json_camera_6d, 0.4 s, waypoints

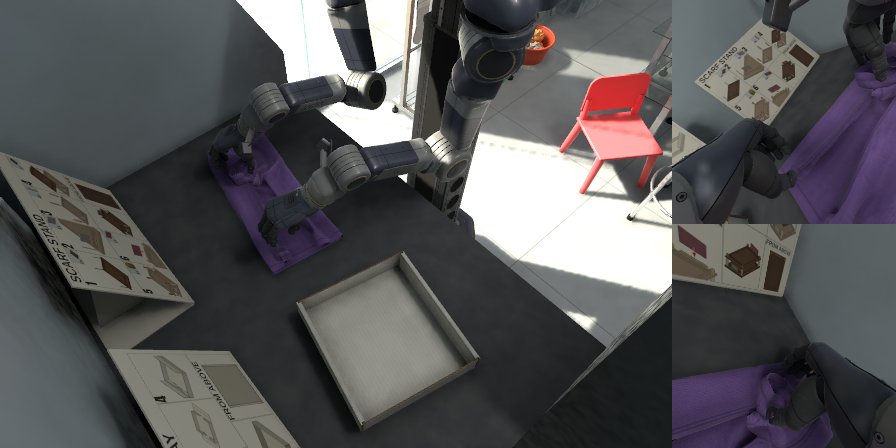R -246 -139 1243, 4 57 82, -98 -15 15, 58, tips 15 11 124, 21 83 126, 4 83 125, -13 84 122, -28 86 109. L -116 13 1101, -13 60 79, 98 -6 20, 24, tips 15 -27 124, 21 -67 125, 4 -67 126, -12 -67 122, -27 -69 110. Base. Camera 1738, -4 -58 -82
{"right": {"position": [-0.246, -0.139, 1.243], "rotation": [-0.209, 0.806, -0.554, -0.977, -0.147, 0.154], "gripper": 0.058, "thumb": [0.015, 0.011, 0.124], "index": [0.021, 0.083, 0.126], "middle": [0.004, 0.083, 0.125], "ring": [-0.013, 0.084, 0.122], "little": [-0.028, 0.086, 0.109]}, "left": {"position": [-0.116, 0.013, 1.101], "rotation": [-0.166, -0.798, 0.580, 0.978, -0.058, 0.201], "gripper": 0.024, "thumb": [0.015, -0.027, 0.124], "index": [0.021, -0.067, 0.125], "middle": [0.004, -0.067, 0.126], "ring": [-0.012, -0.067, 0.122], "little": [-0.027, -0.069, 0.110]}, "base": [0.000, 0.000, 0.000]}

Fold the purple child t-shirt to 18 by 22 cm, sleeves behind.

{"right": {"position": [-0.245, -0.133, 1.250], "rotation": [-0.208, 0.805, -0.555, -0.977, -0.146, 0.154], "gripper": 0.058, "thumb": [0.015, 0.010, 0.124], "index": [0.021, 0.083, 0.126], "middle": [0.004, 0.083, 0.125], "ring": [-0.013, 0.084, 0.122], "little": [-0.028, 0.086, 0.109]}, "left": {"position": [-0.117, 0.014, 1.101], "rotation": [-0.166, -0.798, 0.580, 0.978, -0.058, 0.201], "gripper": 0.024, "thumb": [0.015, -0.028, 0.124], "index": [0.020, -0.067, 0.125], "middle": [0.004, -0.067, 0.126], "ring": [-0.012, -0.067, 0.122], "little": [-0.027, -0.069, 0.110]}, "base": [0.000, 0.000, 0.000]}
